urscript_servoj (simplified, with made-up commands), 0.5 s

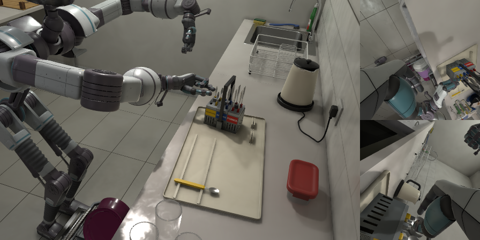R joints 129 17 -114 114 -12 -68 32, 773 185 1034, 99 -11 -7, 12 99 11, 6, tips 22 39 153, 24 77 155, 9 54 87. L joints 90 93 -51 105 143 -77 109, 588 413 1139, 16 -99 0, -1 0 100, 29, tips 22 -34 153, 30 -82 155, 6 -83 154. Torso joints 378. Base. Camera 1009 -1040 1699, -23 80 -56, 94 32 7
right: servoj([2.2545, 0.2887, -1.9844, 1.9874, -0.2106, -1.1879, 0.5634])
right: rq_move(241)
right: set_thumb([0.022, 0.039, 0.153])
right: set_index([0.024, 0.077, 0.155])
right: set_middle([0.009, 0.054, 0.087])
left: servoj([1.5657, 1.6262, -0.8848, 1.8367, 2.4998, -1.3398, 1.9019])
left: rq_move(194)
left: set_thumb([0.022, -0.034, 0.153])
left: set_index([0.030, -0.082, 0.155])
left: set_middle([0.006, -0.083, 0.154])
set_torso([0.378])
set_base([0.000, 0.000, 0.0000])

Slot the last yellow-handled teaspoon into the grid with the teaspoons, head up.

right: servoj([2.3458, 0.4241, -1.9199, 2.0650, 0.2033, -0.9781, 0.5734])
right: rq_move(248)
right: set_thumb([0.022, 0.042, 0.153])
right: set_index([0.024, 0.076, 0.155])
right: set_middle([0.009, 0.054, 0.092])
left: servoj([1.5637, 1.6270, -0.8873, 1.8373, 2.4997, -1.3379, 1.8994])
left: rq_move(193)
left: set_middle([0.006, -0.082, 0.154])
set_torso([0.380])
set_base([0.000, 0.000, 0.0002])
